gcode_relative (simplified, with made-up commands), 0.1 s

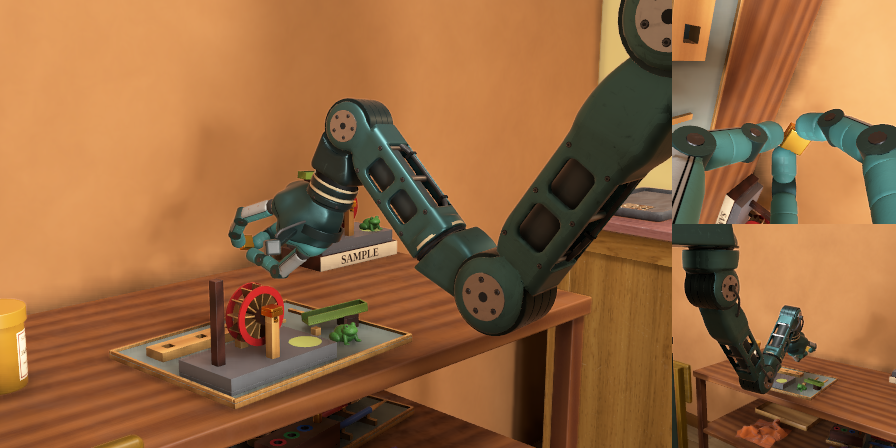R 594 228 121, 81 34 -48, 51 -1 86, 13, tips 0 -10 148, 16 9 152, -14 8 151. Camera -563 690 412, 87 -44 -21, -45 -89 0

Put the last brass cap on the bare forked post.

G91 G1 X-1.8 Y1.7 Z2.6 A-3.3 B-2.2 C1.7 S0.0
